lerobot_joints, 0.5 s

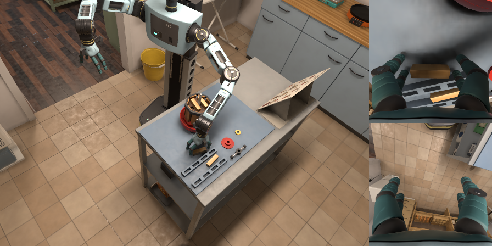R joints 115 23 -102 67 -68 97 133, 554 -133 341, 0 0 -100, 0 100 0, 112, tips 19 -66 131, 19 66 131, -19 66 131, -19 -66 131. L joints 52 67 -65 69 -100 76 147, 477 507 38, 0 0 -100, -83 55 0, 97, tips 19 57 131, 19 -56 131, -19 -56 131, -19 56 131. Torso joints 722. Base. Camera 1223 767 1285, -54 -27 -80, -54 83 9
{"right_j1.pos": 114.9, "right_j2.pos": 23.0, "right_j3.pos": -102.3, "right_j4.pos": 66.7, "right_j5.pos": -68.3, "right_j6.pos": 97.0, "right_j7.pos": 132.6, "right_grip.pos": 100, "right_thumb_x.pos": 18.6, "right_thumb_y.pos": -65.8, "right_thumb_z.pos": 131.2, "right_index_x.pos": 18.6, "right_index_y.pos": 65.7, "right_index_z.pos": 131.2, "right_middle_x.pos": -18.6, "right_middle_y.pos": 65.7, "right_middle_z.pos": 131.2, "right_ring_x.pos": -18.6, "right_ring_y.pos": -65.7, "right_ring_z.pos": 131.2, "left_j1.pos": 52.1, "left_j2.pos": 67.2, "left_j3.pos": -64.7, "left_j4.pos": 69.3, "left_j5.pos": -99.8, "left_j6.pos": 75.5, "left_j7.pos": 146.8, "left_grip.pos": 87, "left_thumb_x.pos": 18.6, "left_thumb_y.pos": 56.7, "left_thumb_z.pos": 131.3, "left_index_x.pos": 18.6, "left_index_y.pos": -56.3, "left_index_z.pos": 131.2, "left_middle_x.pos": -18.6, "left_middle_y.pos": -56.1, "left_middle_z.pos": 131.3, "left_ring_x.pos": -18.6, "left_ring_y.pos": 56.4, "left_ring_z.pos": 131.3, "t1.pos": 722.0, "forward.pos": 0.0, "left.pos": 0.0, "turn_left.pos": 0.0}

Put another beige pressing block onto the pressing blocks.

{"right_j1.pos": 114.9, "right_j2.pos": 23.0, "right_j3.pos": -102.3, "right_j4.pos": 66.7, "right_j5.pos": -68.3, "right_j6.pos": 97.0, "right_j7.pos": 132.6, "right_grip.pos": 100, "right_thumb_x.pos": 18.6, "right_thumb_y.pos": -65.8, "right_thumb_z.pos": 131.2, "right_index_x.pos": 18.6, "right_index_y.pos": 65.7, "right_index_z.pos": 131.2, "right_middle_x.pos": -18.6, "right_middle_y.pos": 65.7, "right_middle_z.pos": 131.2, "right_ring_x.pos": -18.6, "right_ring_y.pos": -65.7, "right_ring_z.pos": 131.2, "left_j1.pos": 52.1, "left_j2.pos": 66.9, "left_j3.pos": -64.7, "left_j4.pos": 68.8, "left_j5.pos": -99.8, "left_j6.pos": 75.5, "left_j7.pos": 146.4, "left_grip.pos": 87, "left_thumb_x.pos": 18.6, "left_thumb_y.pos": 56.1, "left_thumb_z.pos": 131.6, "left_index_x.pos": 18.6, "left_index_y.pos": -56.7, "left_index_z.pos": 131.4, "left_middle_x.pos": -18.6, "left_middle_y.pos": -37.4, "left_middle_z.pos": 133.4, "left_ring_x.pos": -18.6, "left_ring_y.pos": 37.7, "left_ring_z.pos": 133.4, "t1.pos": 722.0, "forward.pos": -0.1, "left.pos": 0.1, "turn_left.pos": 0.0}
